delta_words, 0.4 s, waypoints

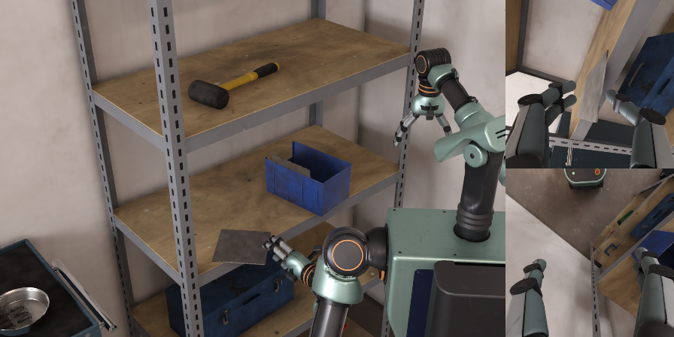R 449 881 1585, 0 100 0, -99 0 11, 126, tips 0 -75 146, 12 74 147, -12 74 147. L 22 1126 1424, -61 11 79, 32 94 12, 43, tips 0 33 145, 12 -28 146, -12 -27 146. Camera 1153, -2 52 86, 100 3 0

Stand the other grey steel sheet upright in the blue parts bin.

R right 0 L left 5 down 22 tipnear 7 cw 2 tipleft 18 close 4t500497500i500500500m500499500
